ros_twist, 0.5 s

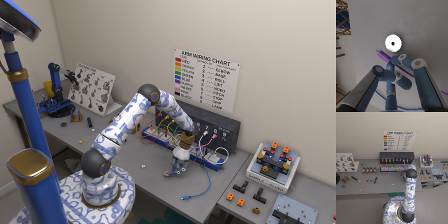R 456 -83 842, -35 13 -93, 86 -35 -37, 14, tips 0 28 102, 9 1 143, -8 1 143. Base. Camera -372 -681 1841, 67 52 -53, 62 -79 1

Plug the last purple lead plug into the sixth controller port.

twist: {linear: {x: 0.000, y: 0.001, z: 0.036}, angular: {x: 0.00, y: 0.00, z: -0.02}}
gripper: {position: 0.000}
thumb: {thumb_x: 0.000, thumb_y: 0.000, thumb_z: 0.000}
index: {index_x: 0.000, index_y: 0.000, index_z: 0.000}
middle: {middle_x: 0.000, middle_y: 0.000, middle_z: 0.000}
cmd_vel: {linear: {x: 0.000, y: 0.000}, angular: {z: 0.000}}
